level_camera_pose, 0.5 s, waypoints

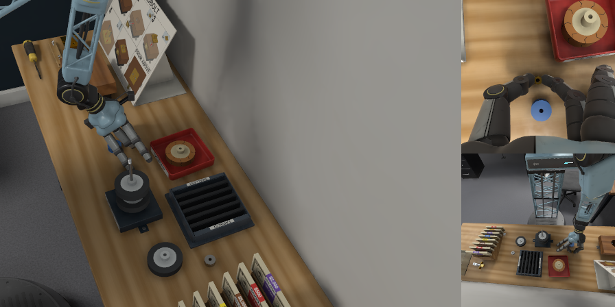R -197 1119 1066, 49 85 17, 33 0 -94, 10, tips 0 -18 175, 30 113 167, 0 15 177, -30 118 163. Camera 1944, 7 74 67, 100 -9 0
R451780517549585517533500406010t500500500i500500500m500500500r500500500

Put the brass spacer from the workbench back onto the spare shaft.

R451777517549585517532500405000t500510496i500495503m500483493r500489507
